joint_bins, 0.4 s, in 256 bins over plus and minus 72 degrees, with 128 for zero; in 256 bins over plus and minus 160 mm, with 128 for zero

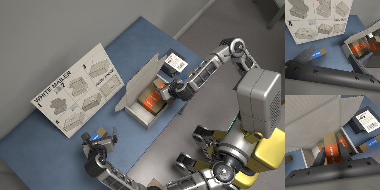R joints 126 3 -103 92 -90 88 106, 471 20 185, 56 -20 -81, -36 -93 -2, 42. L joints 77 56 -34 66 -82 93 -27, 558 374 219, 46 -58 -67, -66 -73 18, 110. Torso joints 328. Base. Camera 289 503 1217, 21 -35 -91, -82 -57 3

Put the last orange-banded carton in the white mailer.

117 103 130 92 124 119 101 78 128 128 128 128 128 128 128 255 128 128 128 128
